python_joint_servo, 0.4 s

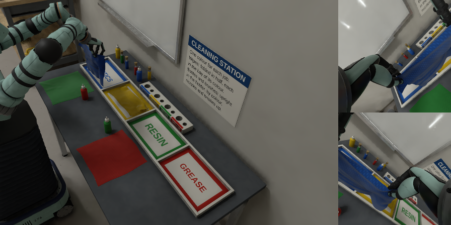R joints 148 54 -115 99 -101 69 -122, 569 -82 309, 1 6 -100, 100 -8 1, 1, tips 9 29 105, 18 37 104, 3 49 105. L joints 96 44 -39 97 109 -135 108, 572 88 308, 0 0 -100, -100 4 0, 0, tips 13 -26 105, 18 -39 105, 3 -38 106. Torso joints 171. Base. Camera 101 -1248 1066, 47 56 -68, 80 -59 7
right.servo_j([2.575, 0.943, -2.009, 1.720, -1.761, 1.203, -2.137])
right.gripper.move(0.001)
right.move_thumb(0.009, 0.029, 0.105)
right.move_index(0.018, 0.037, 0.104)
right.move_middle(0.003, 0.049, 0.105)
left.servo_j([1.673, 0.760, -0.680, 1.697, 1.902, -2.356, 1.879])
left.gripper.move(0.000)
left.move_thumb(0.013, -0.026, 0.105)
left.move_index(0.018, -0.039, 0.105)
left.move_middle(0.003, -0.038, 0.106)
torso.move(0.171)
base.move(0.000, 0.000, 0.000)

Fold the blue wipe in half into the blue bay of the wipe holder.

right.servo_j([2.575, 0.950, -2.010, 1.725, -1.762, 1.201, -2.138])
right.gripper.move(0.000)
right.move_thumb(0.013, 0.032, 0.104)
right.move_index(0.018, 0.036, 0.103)
left.servo_j([1.678, 0.756, -0.684, 1.694, 1.903, -2.358, 1.883])
left.move_thumb(0.012, -0.031, 0.104)
left.move_index(0.018, -0.037, 0.104)
left.move_middle(0.003, -0.037, 0.105)
base.move(0.002, 0.105, 0.002)
